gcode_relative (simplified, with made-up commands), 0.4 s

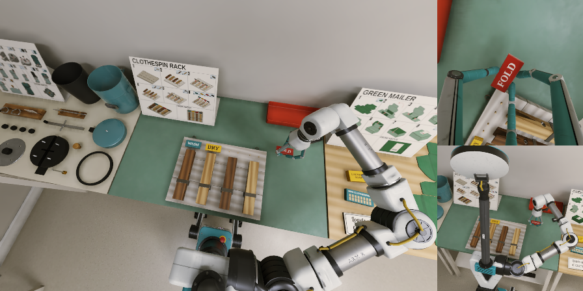R 582 -258 891, 1 0 -100, -100 3 -1, 32, tips 0 -31 199, 13 12 197, -13 12 197. Base. Camera 279 1 1635, 35 7 -93, 18 -98 -1

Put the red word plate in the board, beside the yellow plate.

G91 G1 X-15.7 Y103.5 Z1.0 A0.4 B-0.7 C0.5 S17.1
M100 (middle) 1.2 -0.2 0.5
